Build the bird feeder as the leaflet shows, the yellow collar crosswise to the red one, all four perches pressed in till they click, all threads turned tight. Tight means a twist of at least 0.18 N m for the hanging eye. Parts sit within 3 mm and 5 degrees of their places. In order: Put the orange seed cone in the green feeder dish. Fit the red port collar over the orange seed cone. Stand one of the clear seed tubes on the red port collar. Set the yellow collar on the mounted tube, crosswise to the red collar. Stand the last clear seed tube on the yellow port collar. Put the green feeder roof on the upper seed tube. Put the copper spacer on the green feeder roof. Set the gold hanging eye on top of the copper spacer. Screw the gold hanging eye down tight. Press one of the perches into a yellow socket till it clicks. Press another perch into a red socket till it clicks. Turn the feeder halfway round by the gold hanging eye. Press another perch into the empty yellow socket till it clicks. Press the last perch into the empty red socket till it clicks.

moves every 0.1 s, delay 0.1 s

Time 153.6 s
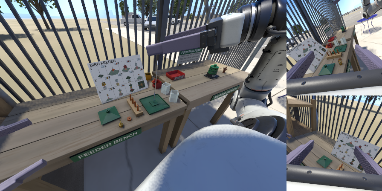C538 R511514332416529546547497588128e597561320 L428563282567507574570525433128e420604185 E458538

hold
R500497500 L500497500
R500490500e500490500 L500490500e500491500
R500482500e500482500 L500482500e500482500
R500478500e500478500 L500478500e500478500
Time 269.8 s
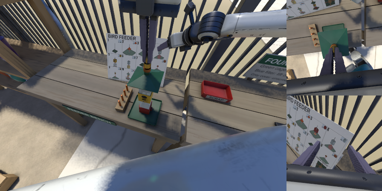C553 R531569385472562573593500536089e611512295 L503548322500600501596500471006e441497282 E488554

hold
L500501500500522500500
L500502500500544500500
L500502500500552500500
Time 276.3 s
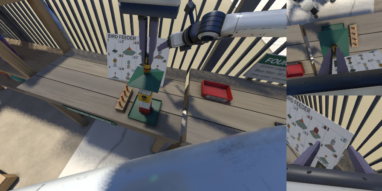C553 R531569385472562573593500536089e611512295 L503548322500600500404500529022e441499283 E488554

hold
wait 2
L500499500
L500498500500496500500
L500499500500478500500
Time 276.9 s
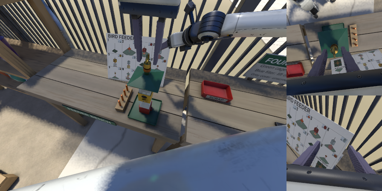C553 R531569385472562573593500536089e611512295 L503548322500600500404500529044e441499283 E488554

L500500500500459500500
L500500500500450500500
L500500500500448500500
L500500500500448500500
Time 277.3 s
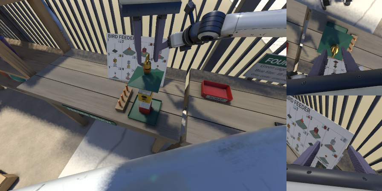C553 R531569385472562573593500536089e611512295 L503548322500600500405500469044e442497282 E488554

L500500500500448500500e500490495
L500500500500448499500
L500500500500448499500
L500500500500448500500
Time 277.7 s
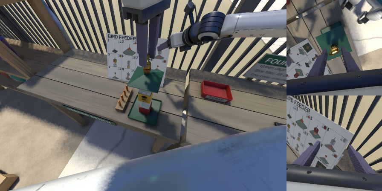C553 R531569385472562573593500536089e611512295 L503548322500600500447500415044e442494280 E488554

L500500501500448500500
L500500500500449500500
L500500500500449500500e502489492
L500500500500448500500
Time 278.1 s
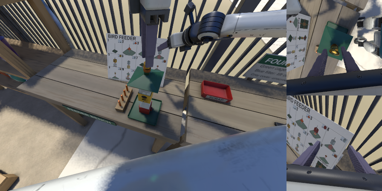C553 R531569385472562573593500536089e611512295 L503548322500600500531500405044e442491278 E488554

L500499500500448500460
L500500500500448500460
L500500500500452500460
L500500500500470500500
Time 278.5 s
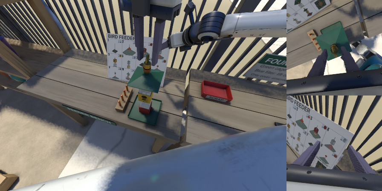C553 R531569385472562573593500536089e611512295 L503548322500600500589500454035e444486275 E488554

L500500500501493500475
L500500500501520500500
L500500500500541500500
L500500500500551500500
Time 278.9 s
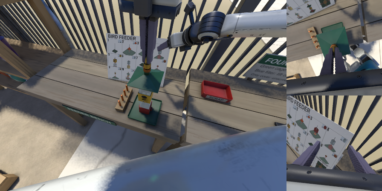C553 R531569385472562573593500536089e611512295 L503548322500600500587500451006e444486275 E488554

L500500500500552500500e496507505
L500500500500552500500
L500500500500552500500
L500500500500552500500
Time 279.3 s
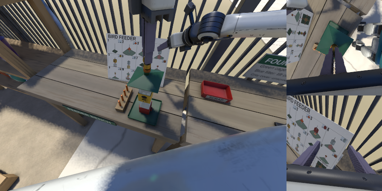C553 R531569385471562573593500536089e611512295 L503548322500600500526500404006e443490278 E488554

L500500500500552500500
L500500500500552500500
L500500500500552500500
L500500500500552500500e500505502
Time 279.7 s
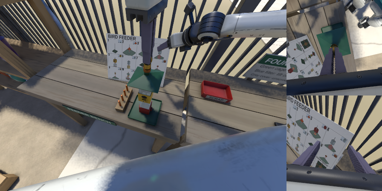C553 R531569385472562573593500536089e611512295 L503548322500600500450500413006e442494280 E488554

L500500501500552500500
L500501501500552500500
L500501501501552500500
L500501501501552500500
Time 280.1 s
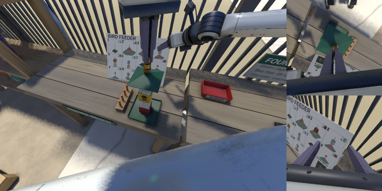C553 R531569385472562573593500536089e611512295 L503548322500600500407500464006e442497282 E488554

L500501501501548500539
L500501501501530500500
L500500501501511500500
hold
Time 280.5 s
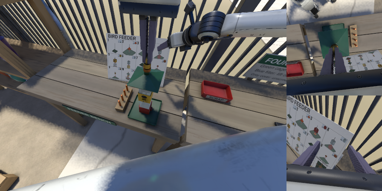C553 R531569385472562573593500536089e611512295 L503548322500600500404500528006e441500283 E488554

hold
hold
L500500499500496500500
L500500500500478500500
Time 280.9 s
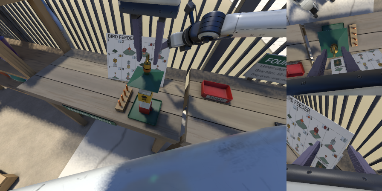C553 R531569385472562573593500536089e611512295 L503548322500600501404500529045e441499283 E488554

L500500500500459500500
L500500500500450500500e500491496
L500500500500448500500
L500500500500448499500
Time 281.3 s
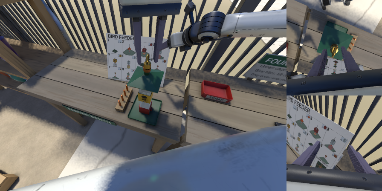C553 R531569385472562573593500536089e611512295 L503548322500600500402500478045e441497282 E488554

L500500500500448499500
L500500500500448499500
L500500500500448500500
L500500500500448500500e502490494
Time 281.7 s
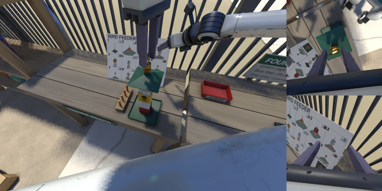C553 R531569385472562573593500536089e611512295 L503548322500600501455501411045e441495280 E488554

L501500500500448499500
L500500500500448499500
L500500500500448500500
L500500500500448500500
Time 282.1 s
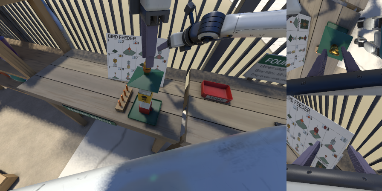C553 R531569385472562573593500536089e611512295 L503548322500600500532500405045e442491278 E488554

L500500500500449500460e504489493
L500499500500449500460
L500499500500452499460
L500500500500470499500
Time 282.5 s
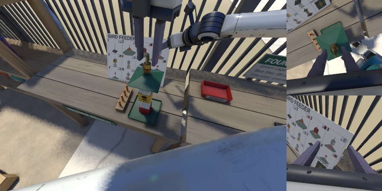C553 R531569385472562573593500536089e611512295 L503548322500600500589500454045e444487276 E488554

L499500500500493500462
L500500500500520500500
L500500500500541501500
L500501500500550500500
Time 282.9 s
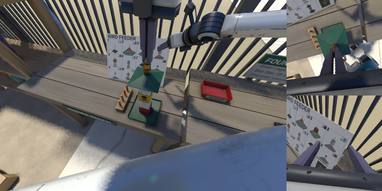C553 R531569385471562573593500536089e611512295 L503548322500600500587500450006e444486275 E488554

L500501500500552500500
L500501500500552500500e499507504
L500501500500552500500
L500501500500552501500
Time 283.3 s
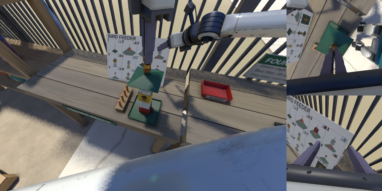C553 R531569385472562573593500536089e611512295 L503548322500600500527500404006e442490278 E488554

L500501500500552501500
L500501500500552500500
L500501500500552500500
L500501500501552500500
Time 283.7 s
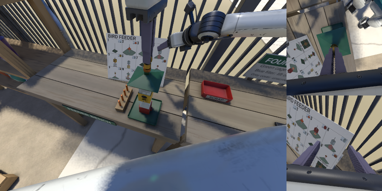C553 R531569385472562573593500536089e611512295 L503548322500600500451500413006e442494280 E488554

L500501501501552500500
L500501501501552501500
L500501501501552500500e500504503
L500501501501552500500
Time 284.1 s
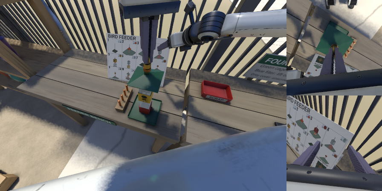C553 R531569385472562573593500536089e611512295 L503548322500600500404500473006e441498282 E488554

L500501501501549500500
L500501501501531500500
hold
hold
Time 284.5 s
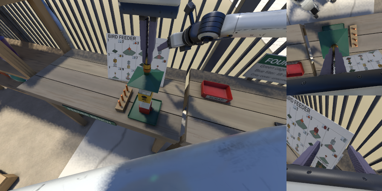C553 R531569385472562573593500536089e611512295 L503548322500600500404500529006e441500283 E488554

hold
L500501501501500500539
hold
hold
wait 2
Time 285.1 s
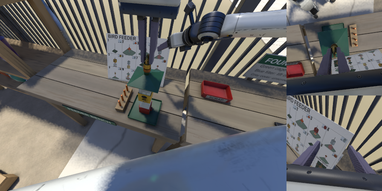C553 R531569385472562573593500536089e611512295 L503548322500600500404500530027e441500283 E488554

hold
L500499500500488500500
L500499500500467500500
L500500500500453500500
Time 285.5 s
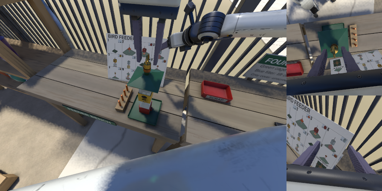C553 R531569385472562573593500536089e611512295 L503548322500600500403500523045e441499283 E488554

L500500499500449500500
L500500499500448499500
L500500500500448499500e500490495
L500500500500448500500
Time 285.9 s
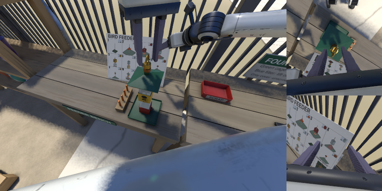C553 R531569385471562573593500536089e611512295 L503548322500600501413500451045e441497282 E488554

L501500500500448500500
L500500500500448499500
L500500501500448499500
L499500500500448500500
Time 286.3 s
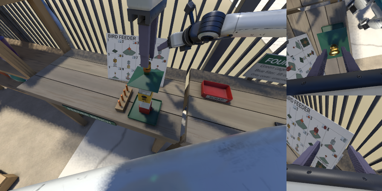C553 R531569385471562573593500536089e611512295 L503548322500600500473500404045e442493280 E488554

L500500500500448500500
L501500500500448500500e503489493
L500500500500448500500
L500500500500449500460
